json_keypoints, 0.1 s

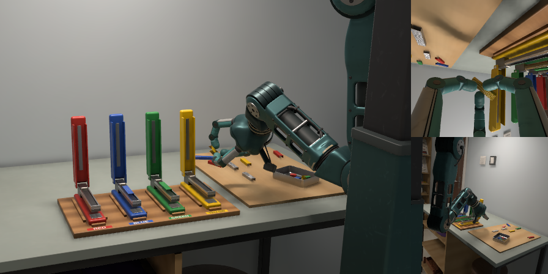R 432 119 94, 71 39 -58, -20 91 37, 14, tips 0 -14 135, 13 8 137, -14 8 137. Base. Camera -759 659 473, 89 -38 -25, -39 -92 3
{"arm": {"points": [345.9, 71.9, 163.4, 434.9, 103.7, 87.6, 428.2, 134.4, 100.3], "thumb": [0.0, -14.1, 135.3], "index": [13.4, 7.8, 136.8], "middle": [-14.0, 8.1, 136.6]}, "base": [0.0, 0.0, 0.000]}

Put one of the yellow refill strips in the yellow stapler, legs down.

{"arm": {"points": [335.1, 89.7, 171.1, 415.9, 124.2, 88.0, 401.5, 151.6, 91.1], "thumb": [0.0, -14.1, 135.2], "index": [11.6, 6.8, 135.5], "middle": [-12.1, 7.1, 135.3]}, "base": [0.0, 0.0, 0.001]}
